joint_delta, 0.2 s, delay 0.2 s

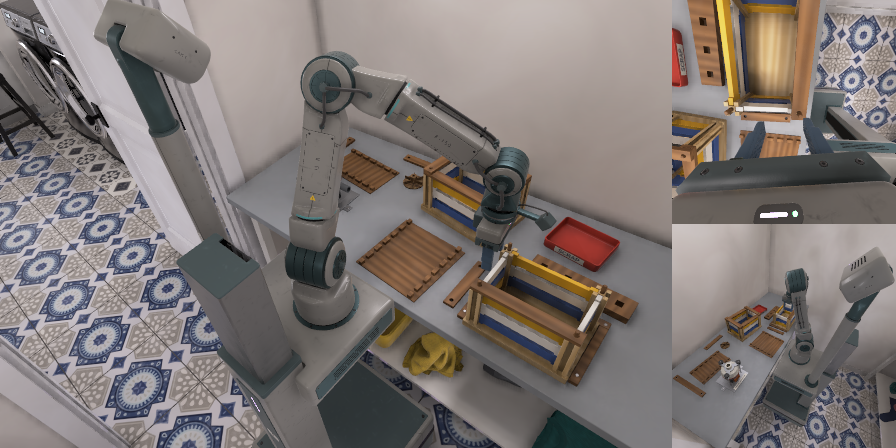R joints -19 19 -80 120 22 59 10, 306 -291 227, 0 0 -100, -99 -14 0, 54. Torso joints 543. Base. Camera -327 -549 975, 47 55 -69, 67 -73 -13

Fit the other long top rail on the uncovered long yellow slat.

R285282602574247456831500 B500500500
